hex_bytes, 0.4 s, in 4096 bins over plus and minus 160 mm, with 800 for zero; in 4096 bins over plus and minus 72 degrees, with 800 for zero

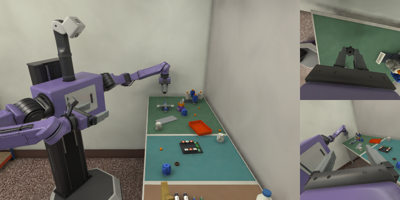R -230 359 748, 49 7 87, 86 12 -50, 94. L 116 588 1578, 1 100 0, 100 -1 -3, 26. Camera 667, -1 39 92, 100 1 0

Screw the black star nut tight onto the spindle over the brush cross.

7F97F57E17FD8008000003847C869680480466BD42
